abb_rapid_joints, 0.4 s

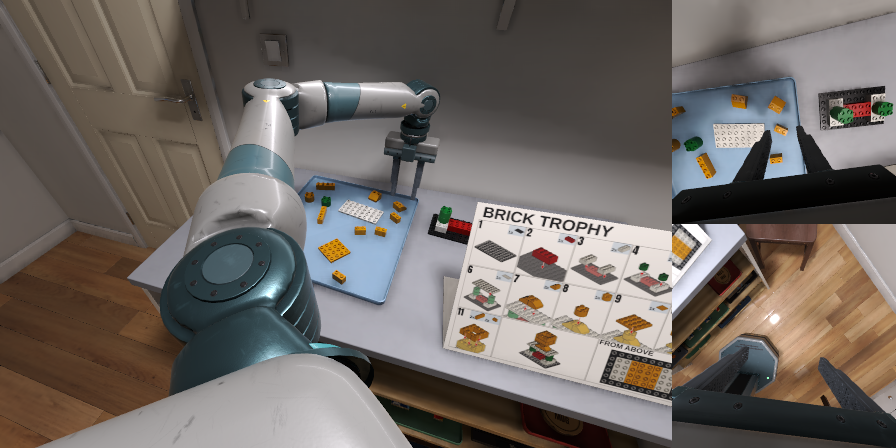R joints 109 59 -89 130 -71 97 -108, 441 -279 247, 0 0 -100, 0 -100 0, 128. L joints 96 79 -99 85 -89 86 -128, 528 653 99, 1 0 -100, 72 -70 0, 46. Torso joints 658. Base. Head 68 41. Camera 86 79 592, 28 70 -66, 93 -38 0
T_ROB_R: MoveAbsJ [108.8,58.6,-88.7,129.8,-71.3,96.9,-107.6], vmax, fine, tool0;
T_ROB_R: g_MoveTo 128.0;
T_ROB_L: MoveAbsJ [95.9,78.8,-99.4,84.8,-88.6,86.0,-128.3], vmax, fine, tool0;
T_ROB_L: g_MoveTo 45.9;
Set_torso [658.3];
Set_base [0.0,0.0,0.0];
Set_head [67.7,41.1];

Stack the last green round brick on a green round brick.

T_ROB_L: MoveAbsJ [94.4,90.1,-98.1,85.9,-89.7,86.0,-136.5], vmax, fine, tool0;
Set_base [-0.1,0.0,0.0];
